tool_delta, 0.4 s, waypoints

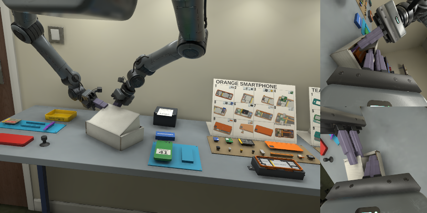R -204 366 1012, -52 84 15, 62 25 74, 0. L -239 342 995, 83 14 -53, -17 -85 -49, 9. Base. Camera 458, 2 31 95, 100 -7 0

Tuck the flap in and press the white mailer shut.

R500502502500501500501 L499483502503498485501 B500499500
